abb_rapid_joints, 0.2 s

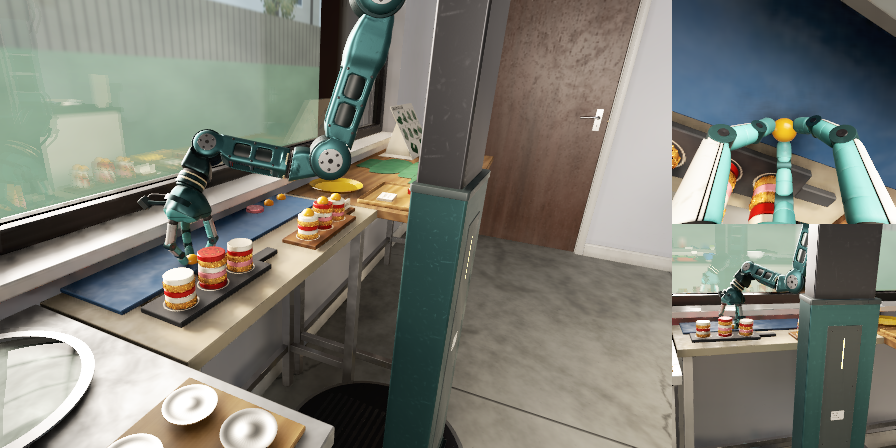R joints -32 8 92 33 -77 124, 374 255 26, 0 0 -100, -3 -100 0, 24, tips 0 -21 152, 18 11 152, -17 10 152. Torso joints 763. Base. Camera -292 851 426, 43 -83 -35, -88 -47 4
MoveAbsJ [-32.3,8.0,92.2,32.9,-77.4,123.6], vmax, fine, tool0;
g_MoveTo 24.1;
Set_thumb [0.0,-20.6,152.0];
Set_index [18.2,10.5,152.3];
Set_middle [-16.9,9.7,152.2];
Set_torso [763.4];
Set_base [0.0,0.0,0.0];

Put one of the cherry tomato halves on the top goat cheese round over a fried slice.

MoveAbsJ [-32.8,8.2,94.6,32.5,-79.2,125.4], vmax, fine, tool0;
g_MoveTo 9.5;
Set_thumb [0.0,-17.1,150.6];
Set_index [14.2,7.5,150.3];
Set_middle [-13.9,7.7,151.2];
